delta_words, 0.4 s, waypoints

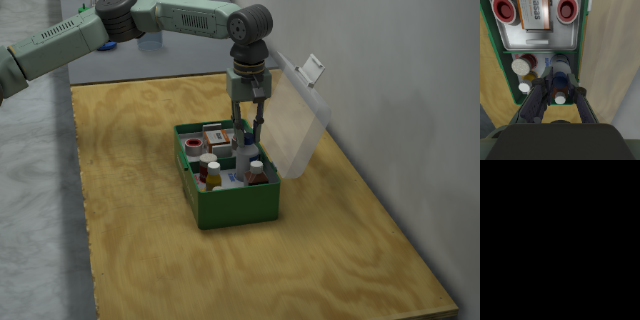R 32 729 1324, 1 100 0, 97 -1 25, 24. Base. Camera 883, 1 51 86, 100 -2 0

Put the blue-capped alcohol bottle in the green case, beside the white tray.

R down 10 close 2 B500500500
